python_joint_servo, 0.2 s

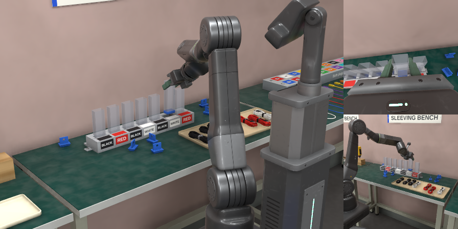R joints 26 24 78 41 33 -49, 637 -247 174, 81 0 -58, -2 -100 -3, 40. Torso joints 227. Base. Camera -789 907 739, 73 -59 -35, -63 -77 -1
arm.servo_j([0.453, 0.422, 1.359, 0.712, 0.583, -0.863])
arm.gripper.move(0.040)
torso.move(0.227)
base.move(0.000, 0.000, 0.000)

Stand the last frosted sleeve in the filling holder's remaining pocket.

arm.servo_j([0.439, 0.448, 1.333, 0.710, 0.569, -0.891])
arm.gripper.move(0.038)
